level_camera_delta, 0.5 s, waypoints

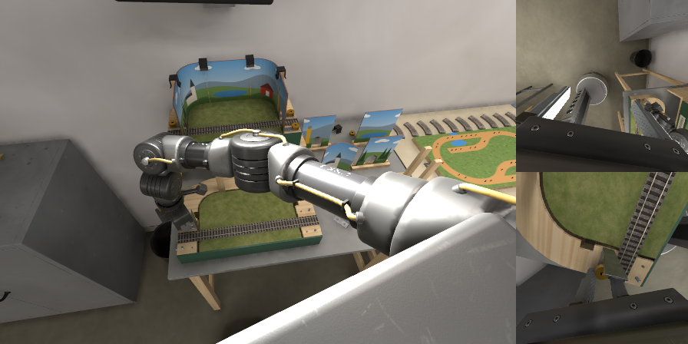R -227 684 338, 0 100 -1, 62 0 -79, 24. L -478 268 25, 0 100 0, 21 0 98, 110. Base. Head -23 52. Camera 766, 0 79 62, 100 0 0

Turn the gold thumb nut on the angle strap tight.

R499500500500627499476 L500500500 B500500500 E500500
